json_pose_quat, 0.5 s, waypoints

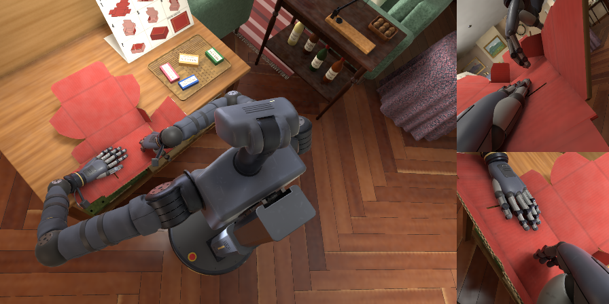R 343 151 818, -14 -10 -99, 81 56 -17, 96, tips 15 -12 123, 21 106 124, 4 106 125, -13 107 121, -28 104 102. L 398 334 725, 11 -45 -89, -21 86 -46, 28, tips 51 -105 75, 27 -143 98, 4 -153 103, -18 -144 98, -40 -123 85. Base. Camera -81 271 1917, 24 -32 -91, -52 -84 16
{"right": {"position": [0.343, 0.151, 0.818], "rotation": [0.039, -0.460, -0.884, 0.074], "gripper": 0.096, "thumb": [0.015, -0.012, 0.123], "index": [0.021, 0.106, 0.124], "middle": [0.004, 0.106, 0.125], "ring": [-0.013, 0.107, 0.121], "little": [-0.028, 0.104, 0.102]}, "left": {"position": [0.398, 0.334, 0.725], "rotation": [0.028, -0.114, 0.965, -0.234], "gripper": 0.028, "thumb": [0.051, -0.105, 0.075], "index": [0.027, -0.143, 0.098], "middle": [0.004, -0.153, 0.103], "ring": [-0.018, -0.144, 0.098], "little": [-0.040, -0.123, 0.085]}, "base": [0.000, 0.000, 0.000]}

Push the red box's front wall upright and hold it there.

{"right": {"position": [0.367, 0.151, 0.814], "rotation": [0.113, -0.448, -0.861, 0.215], "ring": [-0.013, 0.108, 0.121], "little": [-0.028, 0.105, 0.102]}, "left": {"position": [0.396, 0.342, 0.730], "rotation": [0.025, -0.115, 0.969, -0.216], "gripper": 0.023, "thumb": [0.050, -0.106, 0.074], "index": [0.027, -0.141, 0.097], "middle": [0.005, -0.147, 0.108], "ring": [-0.018, -0.142, 0.101]}}
